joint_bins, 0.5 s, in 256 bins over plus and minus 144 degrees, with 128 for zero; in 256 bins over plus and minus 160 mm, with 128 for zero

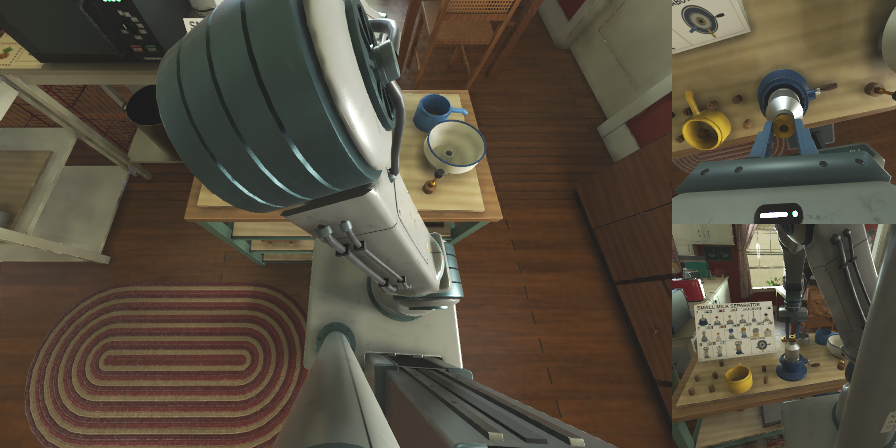R joints -95 28 -89 125 33 60 173, 395 130 202, -1 0 -100, -11 -99 0, 29. Torso joints 453. Base. Head 3 69. Camera -21 153 678, 36 2 -93, 5 -100 0

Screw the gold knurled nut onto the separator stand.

128 128 128 128 128 128 128 97 128 128 128 128 128 128
